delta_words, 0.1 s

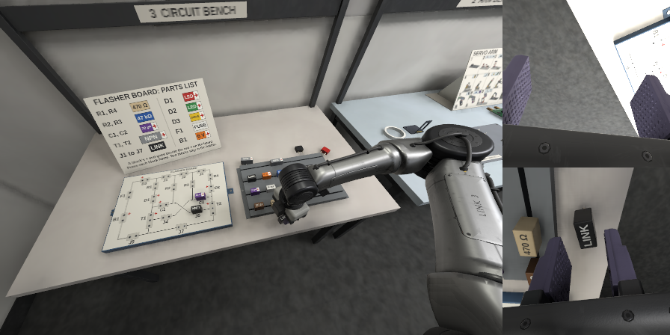R 108 505 212, 0 100 0, 46 0 -89, 34. L -564 293 66, 0 100 0, 43 0 90, 94. Base. Head -25 52. Camera 557, 0 79 62, 100 0 0

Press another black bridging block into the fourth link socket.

R down 13 ccw 1 close 6 L right 0 B500500500
